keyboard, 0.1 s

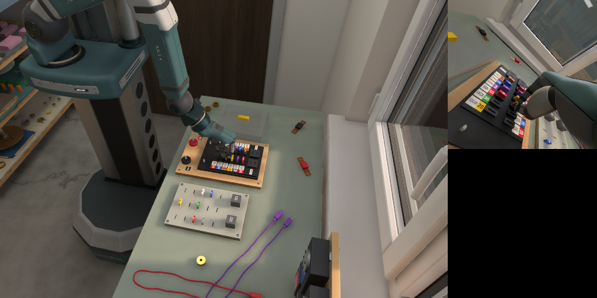R 2 778 699, 10 99 -6, 95 -11 -31, 0, tips 15 41 123, 16 54 126, 6 45 63. Base. Camera 1533, 0 73 68, 100 1 0

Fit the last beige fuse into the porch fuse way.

> f2
